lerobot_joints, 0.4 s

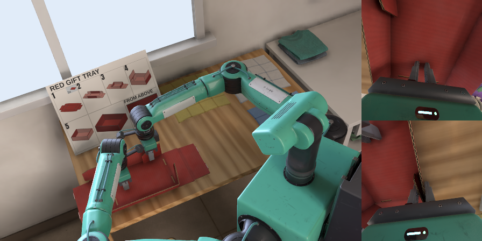R joints 92 13 -96 79 93 -85 5, 640 5 786, 0 0 -100, 86 -51 0, 17. L joints 85 34 -86 91 86 -91 -62, 635 158 775, 0 0 -100, -88 47 0, 15. Torso joints 449. Base. Camera -170 663 2040, 47 -50 -72, -79 -61 -9
{"right_j1.pos": 92.3, "right_j2.pos": 13.3, "right_j3.pos": -95.6, "right_j4.pos": 78.5, "right_j5.pos": 93.2, "right_j6.pos": -85.3, "right_j7.pos": 5.4, "right_grip.pos": 15, "left_j1.pos": 84.9, "left_j2.pos": 33.9, "left_j3.pos": -86.3, "left_j4.pos": 90.7, "left_j5.pos": 85.6, "left_j6.pos": -90.7, "left_j7.pos": -61.6, "left_grip.pos": 14, "t1.pos": 449.4, "forward.pos": 0.0, "left.pos": 0.0, "turn_left.pos": 0.0}

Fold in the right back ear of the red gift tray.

{"right_j1.pos": 92.4, "right_j2.pos": 13.9, "right_j3.pos": -95.5, "right_j4.pos": 80.1, "right_j5.pos": 93.2, "right_j6.pos": -85.4, "right_j7.pos": 6.3, "right_grip.pos": 35, "left_j1.pos": 84.2, "left_j2.pos": 33.8, "left_j3.pos": -86.7, "left_j4.pos": 90.5, "left_j5.pos": 85.1, "left_j6.pos": -90.0, "left_j7.pos": -61.7, "left_grip.pos": 13, "t1.pos": 448.7, "forward.pos": -0.1, "left.pos": 0.1, "turn_left.pos": 0.0}
